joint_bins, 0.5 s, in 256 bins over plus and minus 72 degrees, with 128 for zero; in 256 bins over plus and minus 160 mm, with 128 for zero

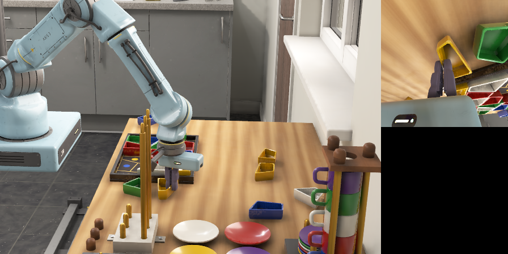R joints 43 49 17 99 -34 41 -97, 516 -282 27, 0 0 -100, -96 29 0, 3. Torso joints 513. Base. Camera 633 -1724 678, -5 94 -33, 100 5 1

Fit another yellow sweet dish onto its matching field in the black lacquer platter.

127 118 128 133 132 133 135 0 128 128 128 128
